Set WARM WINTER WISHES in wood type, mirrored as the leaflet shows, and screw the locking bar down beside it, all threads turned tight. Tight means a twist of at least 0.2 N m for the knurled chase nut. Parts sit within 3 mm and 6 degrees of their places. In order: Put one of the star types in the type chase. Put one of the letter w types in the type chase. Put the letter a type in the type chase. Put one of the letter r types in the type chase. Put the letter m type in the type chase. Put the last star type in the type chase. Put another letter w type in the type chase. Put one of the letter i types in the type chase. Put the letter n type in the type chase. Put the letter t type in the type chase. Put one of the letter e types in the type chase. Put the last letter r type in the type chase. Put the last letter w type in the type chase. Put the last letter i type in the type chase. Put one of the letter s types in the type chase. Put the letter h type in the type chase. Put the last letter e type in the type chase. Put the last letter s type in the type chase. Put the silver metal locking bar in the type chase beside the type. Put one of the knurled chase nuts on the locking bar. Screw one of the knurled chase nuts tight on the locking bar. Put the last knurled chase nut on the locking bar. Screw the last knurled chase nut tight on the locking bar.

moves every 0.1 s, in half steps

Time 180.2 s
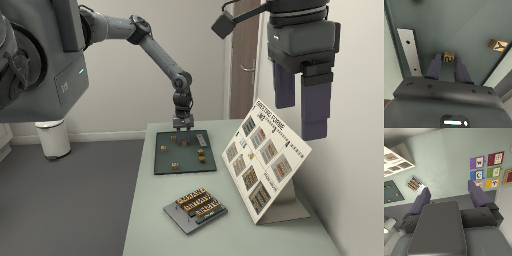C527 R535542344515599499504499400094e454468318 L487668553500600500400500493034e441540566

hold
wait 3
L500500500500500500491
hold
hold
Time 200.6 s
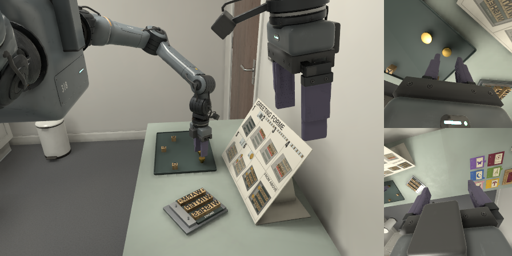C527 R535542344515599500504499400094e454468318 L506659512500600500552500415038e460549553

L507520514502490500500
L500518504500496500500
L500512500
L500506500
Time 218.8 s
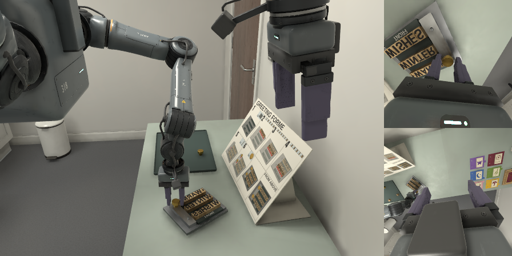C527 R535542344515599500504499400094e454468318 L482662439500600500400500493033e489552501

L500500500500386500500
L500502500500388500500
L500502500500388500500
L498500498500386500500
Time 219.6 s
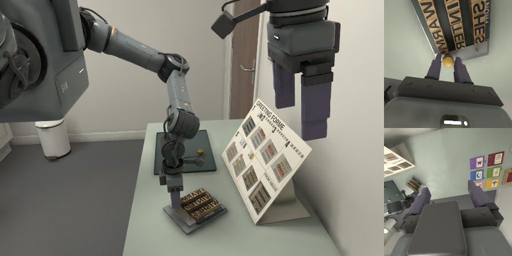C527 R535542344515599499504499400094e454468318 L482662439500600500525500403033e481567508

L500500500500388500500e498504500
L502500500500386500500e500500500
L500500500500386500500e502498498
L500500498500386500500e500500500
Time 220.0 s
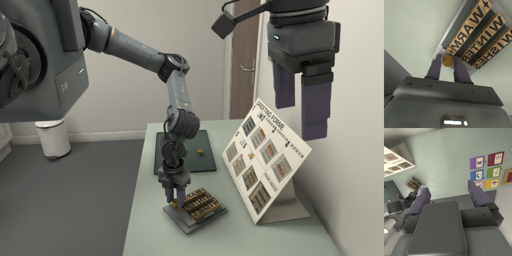C527 R535542344515599499504499400094e454468318 L482662439500600500590500457033e481567508

L498500500500386500500e502496500
L500500500500386500500e500500500
L502500500500388500500e500500500
L500500500500388500500e498504502
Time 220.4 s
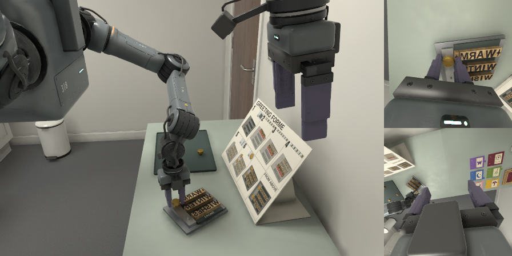C527 R535542344515599499504499400094e454468318 L482662439500600500591500541033e481567508

L500500500500386500500e502498500
L498500500500386500500
L500498500500386500500e486518507
L500500500500394500467
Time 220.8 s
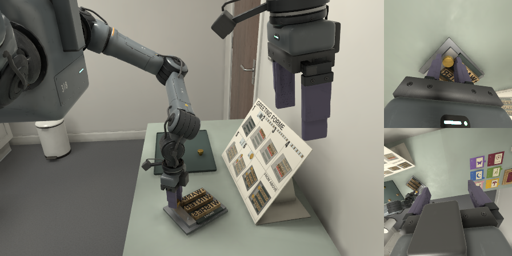C527 R535542344515599499504499400094e454468318 L482662439500600500527500596033e480569508

L502500500500430500500
L498502500500468500500
hold
L500500498500506500500
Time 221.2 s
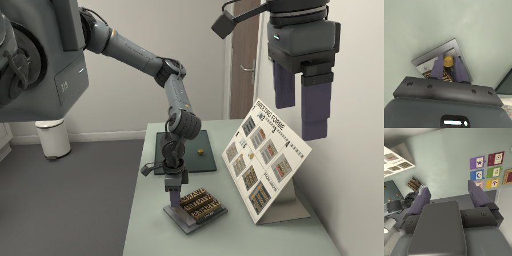C527 R535542344515599499504499400094e454468318 L482662439500600500504500600025e478572509

L500500498500550500500
L500500498500594500500e518474497
L500500498500612500500
L500500498500616500500
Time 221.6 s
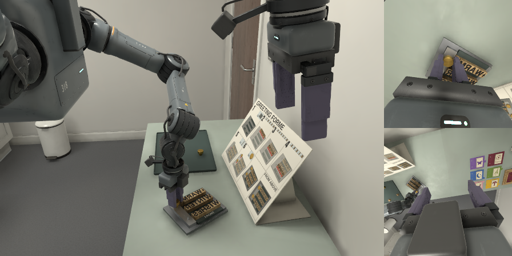C527 R535542344515599500504499400094e454468318 L482662439500600500568500573024e481567508

L500500498500616500500e521466491
L500500498500616500500
L498500498500616500500
L498500498500616500500e519464481
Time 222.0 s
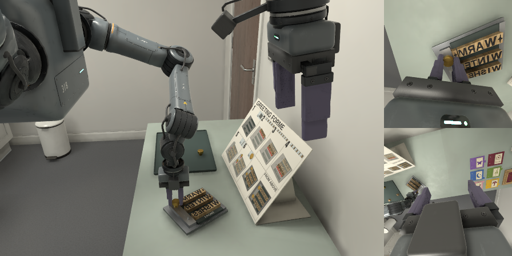C527 R535542344515599499504499400094e454468318 L482662439500600500600500493024e485560505

L498500498500616500500
L498500498500616500500
L498500498500616500500e517462477
L498500498500616500500
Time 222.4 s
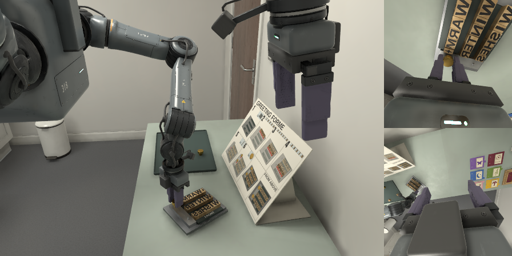C527 R535542344515599499504499400094e454468318 L482662439500600500566500425024e489552501

L498500498502616500500
L498500500502616500500
L498500500500616500500e512460467
L498500500500616500500e508470473
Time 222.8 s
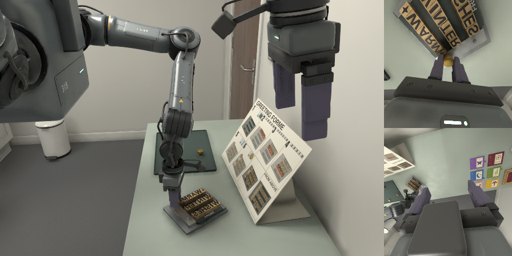C527 R535542344515599499504499400094e454468318 L482662439501600500471500404024e492544494

L498500500500616500500e503486486
L498500500502616500500e500500496
L498500500502616500500e500502500
L498500500500616500500e500500496
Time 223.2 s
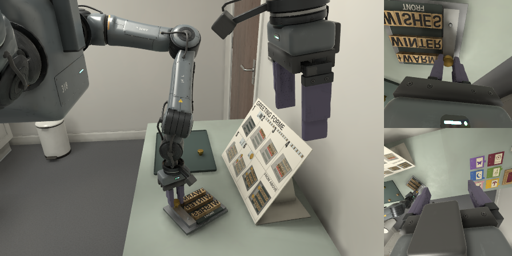C527 R535542344515599499504499400094e454468318 L482662439500600500407500462024e493542493

L498500500500616500500e500498498
L498500500500616500500e500500500
L498500500502616500500e498508502
L498500500502616500500e500502498
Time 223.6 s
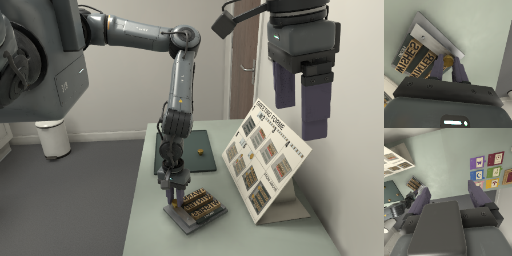C527 R535542344515599499504499400094e454468318 L482662439501600500413500549024e493542493

L498500500500616500500e502492494
L498500500500616502500
L498500500500616502500
L498500500500608500500e505454452
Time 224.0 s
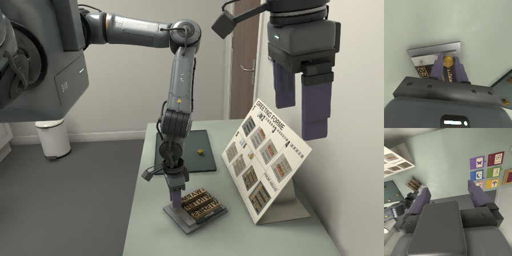C527 R535542344515599499504499400094e454468318 L482662439500600500483501598024e493537489

L500500500502566500500
L500500500502522500500
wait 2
L500500500500498500510
L500500500500498500509
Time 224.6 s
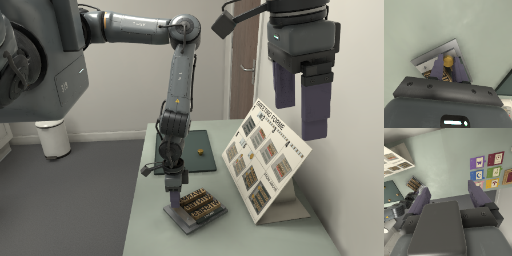C527 R535542344515599499504499400094e454468318 L482662439500600500502500600024e494533484

hold
hold
hold
hold
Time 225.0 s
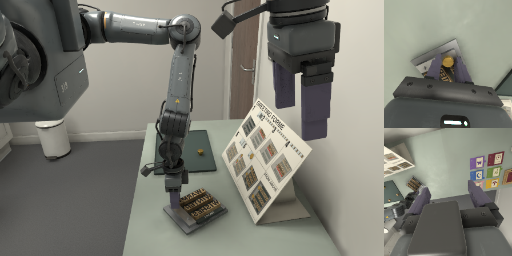C527 R535542344515599499504499400094e454468318 L482662439500600500501500600033e494533484

L500500500500492500500
L500500500500452500500
L500500500500408500500
L498500498500390500500e493552551
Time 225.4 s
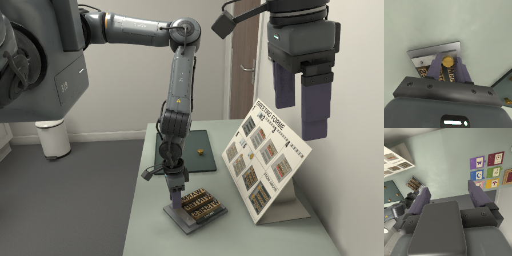C527 R535542344515599499504499400094e454468318 L482662439500600500465500594033e493537488

L500500500500388500500
L500502502500388500500
L502500500500386500500
L500500498500386500500
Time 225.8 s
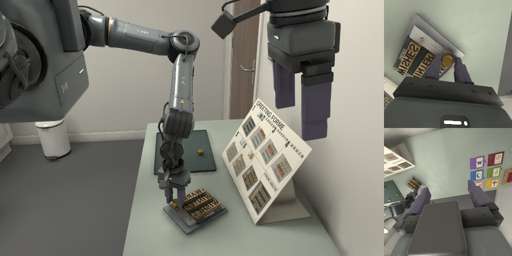C527 R535542344515599499504499400094e454468318 L482662439500600500406500534033e491547497

L500500500500386500500
L500502500500386500500
L500502500500386498500
L500500500500386498500
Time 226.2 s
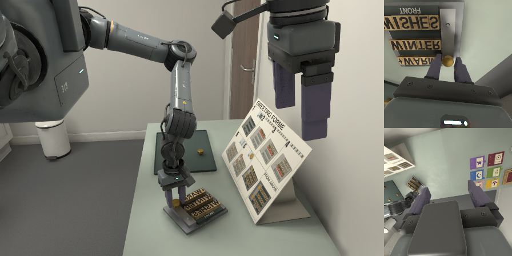C527 R535542344515599500504499400094e454468318 L482662439500600500414500449033e488556503

L498500500500388500500e487524513
L500500500500388500500
L502500498500386500500
L498502500500386500500e485530511
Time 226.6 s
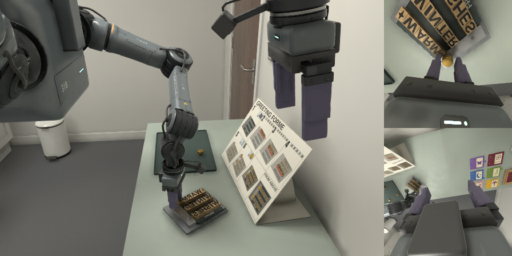C527 R535542344515599499504499400094e454468318 L482662439500600500484500401033e484563506

L500500502500386500500
L500500500500386500500
L500500500500386500500e488516505
L500500500500386500500e502496498
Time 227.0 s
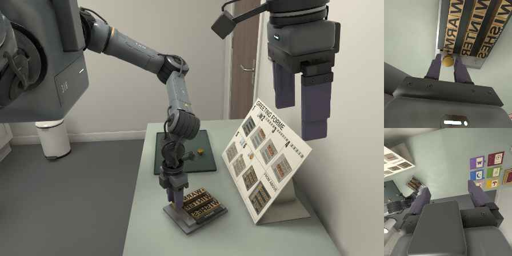C527 R535542344515599499504499400094e454468318 L482662439500600500566500425033e481568508

L502500500500386500500e504496498
L500500498500386500500e502498498
L498500500500388500500e502496498
L500500500500386500500e500500500
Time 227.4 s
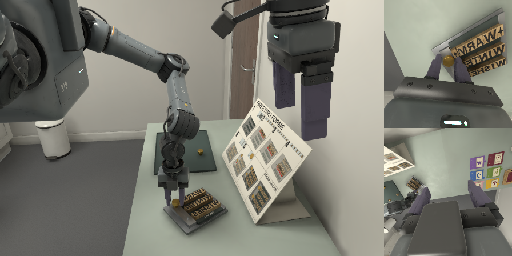C527 R535542344515599499504499400094e454468318 L482662439500600500600500502033e481567508

L500500500500386500500e500502500
L500500500500386500500e498504502
L500500500500386500500e502496500
L500500500500386500500e498502502
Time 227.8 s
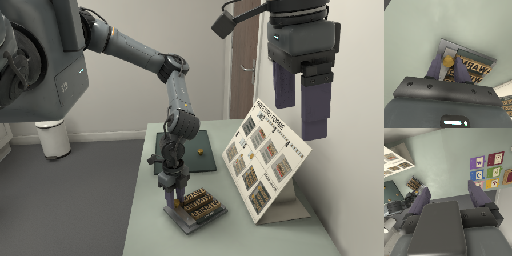C527 R535542344515599499504499400094e454468318 L482662439500600500562500579033e481567508

L502498498500394500467
L500500500500430500500
L498502500500468500500
hold
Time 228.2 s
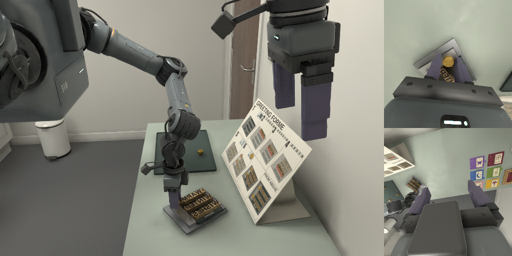C527 R535542344515599499504499400094e454468318 L482662439500600500511500599030e479570508

L500500500500506500500
L500500498500548500500
L500500498500592500500e518472495
L500500498500610500500
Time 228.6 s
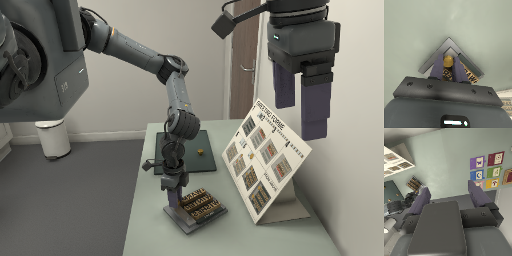C527 R535542344515599500504499400094e454468318 L482662439500600500546500589025e481567508

L500500498500612500500
L500500498500614500500e519466489
L500500498500614500500
L500500498500612500500
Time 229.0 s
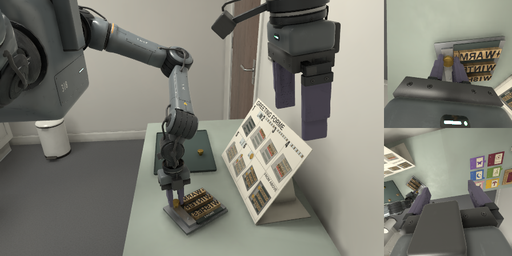C527 R535542344515599500504499400094e454468318 L482662439500600500597500522025e485560505

L500500498500612500500e519466483
L498500498500614500500
L498500498500614500500
L498500498500612500500e516460471
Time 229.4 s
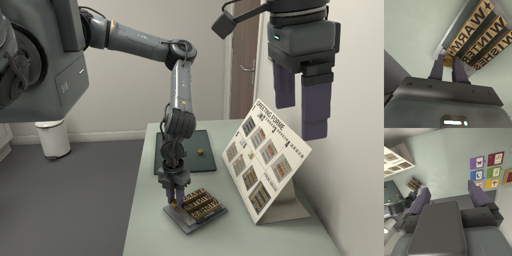C527 R535542344515599499504499400094e454468318 L482663439500600500586500449025e489553501

L498500498500612500500
L498500498500614500500
L498500498502614500500e507480484
L498500500502614500500e502494494
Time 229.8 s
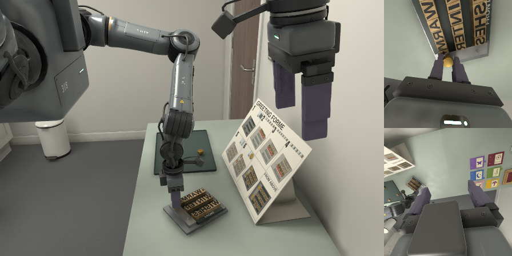C527 R535542344515599499504499400094e454468318 L482663439501600500505500400025e492546496

L498500500500612500500e502494496
L498500500500612500500e500500500
L498500500502614500500e498506504
L498500500502614500500e500502498
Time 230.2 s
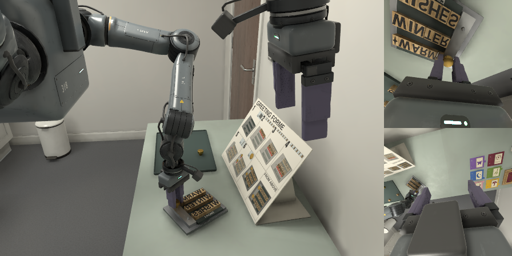C527 R535542344515599499504499400094e454468318 L482663439501600500427500432025e491546496

L498500500502612500500e500502498
L498500500500612500500e500500500
L498500500500614500500e500498500
L498500500500614500500e500500500
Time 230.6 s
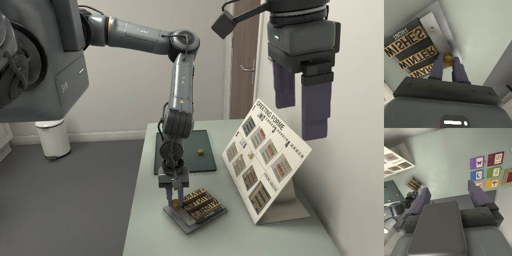C527 R535542344515599499504499400094e454468318 L482663439500600500400500501025e492546496

L498500500500612500500e498506502
L498500500500612500500
L500500500500614500500
L500500500502614500500
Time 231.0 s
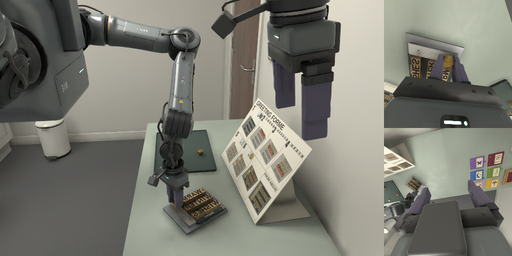C527 R535542344515599499504499400094e454468318 L482663439500600499446500584025e492542493

L500500500502604500500
L500500500500564500500
L500500500500522500500
hold
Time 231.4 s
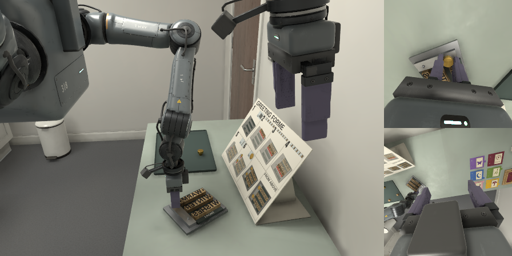C527 R535542344515599499504499400094e454468318 L482663439500600500493500600025e493538489

hold
L500500500500500500510
L500500500500500500508
hold
hold
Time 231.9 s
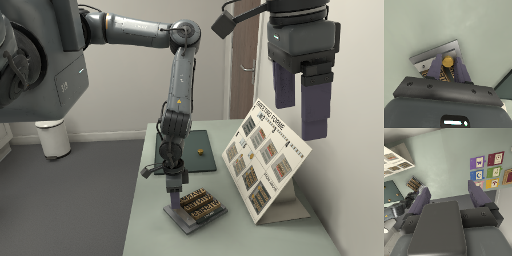C527 R535542344515599499504499400094e454468318 L482663439500600500493500600033e493538488

L500500500500492500500
L500500500500456500500
L500500500500418500500
L500500500500402500500
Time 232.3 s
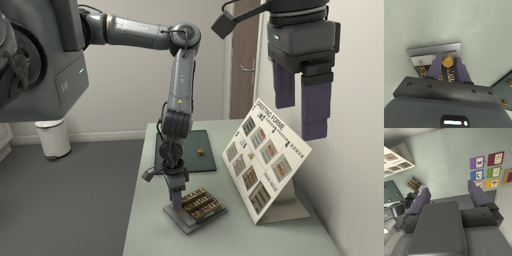C527 R535542344515599499504499400094e454468318 L482663439500600500461500592033e493541492

L500500500500400500500
L500500500500400500500
L500500500500400500500
L500500500500402500500
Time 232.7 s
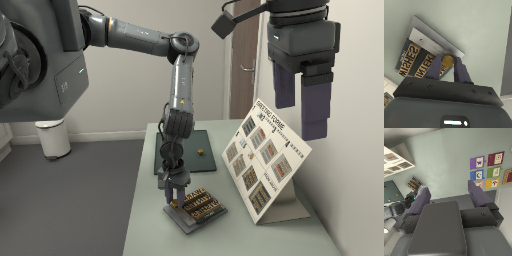C527 R535542344515599500504499400094e454468318 L482663439500600500408500539033e491549498

L500500500500400500500
L500500500500400500500
L500500500500400500500
L500502500500400500500
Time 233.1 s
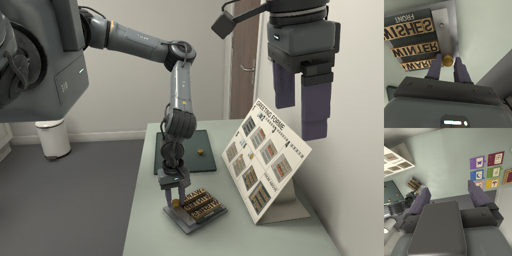C527 R535542344515599500504499400094e454468318 L482662439500600500407500464033e488556503

L500502500500406500467
L500500500500438500500
L500500500500472500500
L500500500500490500500
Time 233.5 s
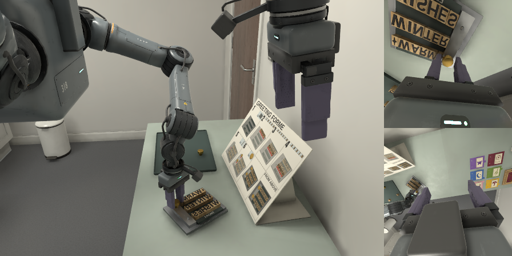C527 R535542344515599499504499400094e454468318 L482663439500600500435500424033e485561505

hold
hold
L500500498500506500500
L500500498500538500500
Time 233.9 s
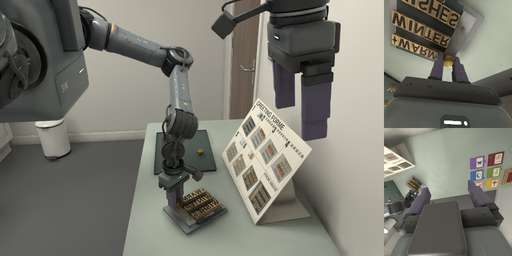C527 R535542344515599500504499400094e454468318 L482663439500600500435500424025e485561505

L500500498500574500500
L500500498500590500500
L500500498500590500500
L500500498500590500500
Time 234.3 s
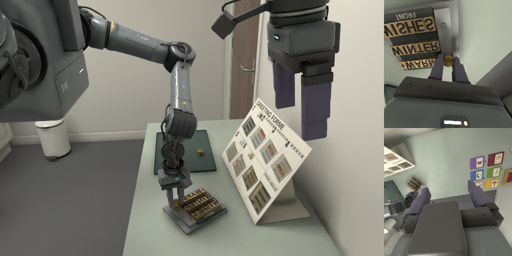C527 R535542344515599499504499400094e454468318 L482663439500600500403500477025e488555502

L498500498500592500500
L498500500500594500500
L498500500500592500500e513466479
L500500502500592500500
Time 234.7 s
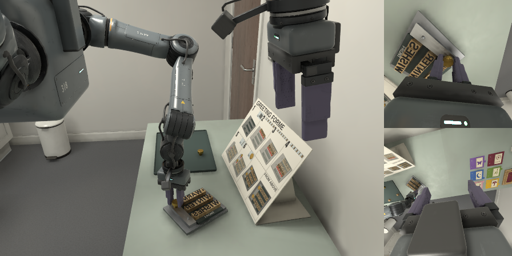C527 R535542344515599499504499400094e454468318 L482663439500600500411500545025e491549498

L500500500500594500500
L498500500500592500500
L502500502500588500500
L500500500500564500500
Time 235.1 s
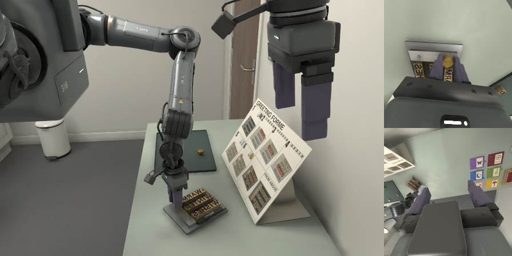C527 R535542344515599499504499400094e454468318 L482663439500600500460500592025e493542493

L498500498500536500500
L498500500500518500500
L500500500500510500500
L500500500500508500500
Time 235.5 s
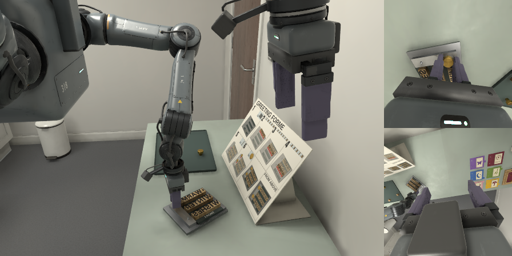C527 R535542344515599499504499400094e454468318 L482663439500600500476500597025e493541491

hold
hold
L500500500500502500510
L500500500500502500508
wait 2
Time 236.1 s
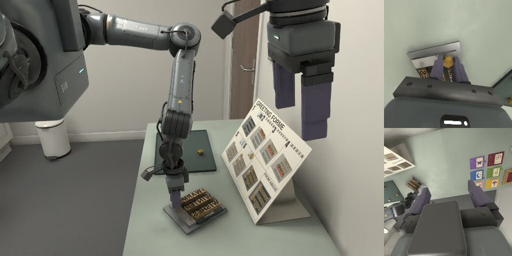C527 R535542344515599499504499400094e454468318 L482663439500600500479500598028e493540491

hold
hold
hold
hold
L500490500
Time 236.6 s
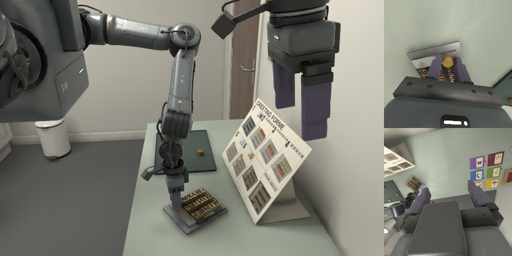C527 R535542344515599499504499400094e454468318 L482663439500600500479500598033e493540491

L500482502500498500505
L505470512500488500500
L508462528500478500500
L516470555500460500500
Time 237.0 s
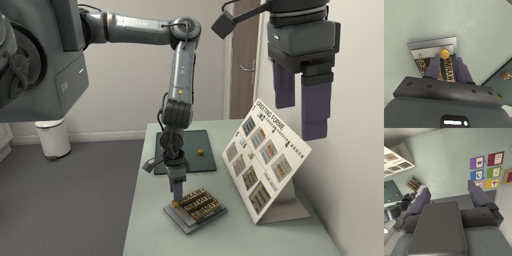C527 R535542344515599500504499400094e454468318 L483655444501600500467501594038e493536496

L521482581500444500500
L524492599500428500500e475504610
L527500606500414502500e460518627
L527504606500408502500e444534628
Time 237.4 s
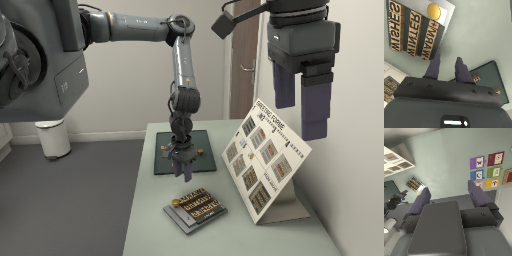C527 R535542344515599500504499400094e454468318 L489654466500600500419500559038e488536520

L529504604500406500500e439528612
L527504603500406500500
L526502599500408500500
L526502599500406500500
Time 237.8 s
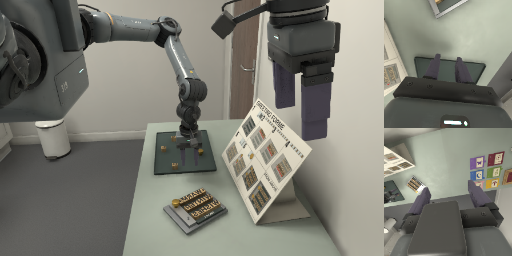C527 R535542344515599500504499400094e454468318 L495655489500600500400500490038e474540541

L527504601500406500500
L526504599500410500500
L526502599502414500500
L526504593502424500500
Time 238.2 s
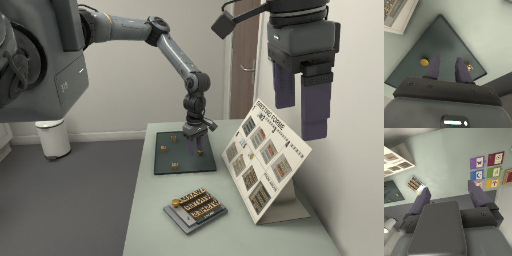C527 R535542344515599500504499400094e454468318 L501655511500600500429500429038e463540553

L523506583500436500500e471494524
L518510567500450498500
L516514555500462498500
L511520539500472500500
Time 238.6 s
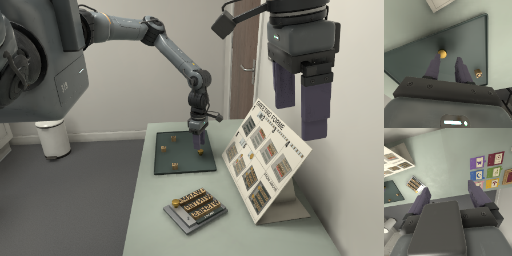C527 R535542344515599500504499400094e454468318 L505658525500600500459500409038e457540557

L508522526500482500500
L505520512500490500500
L500516504502494500500
L500510502
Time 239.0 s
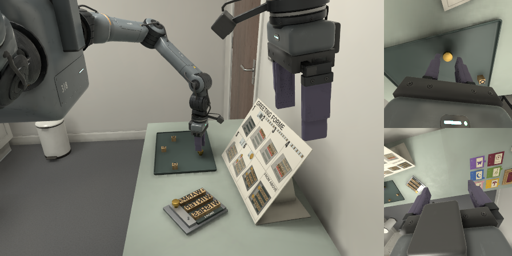C527 R535542344515599499504499400094e454468318 L505662528500600500467500406038e458543556

L500506500
L500504500500500500500
hold
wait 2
L500506500
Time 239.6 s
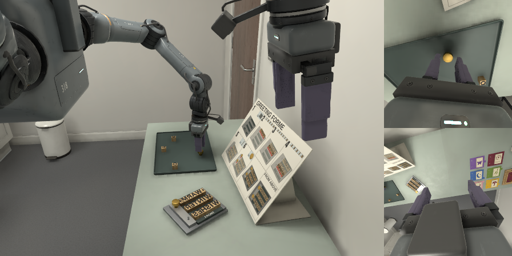C527 R535542344515599499504499400094e454468318 L505663528500600500467500406038e458543556

L500512500
L500516500
L502518500
L502514500
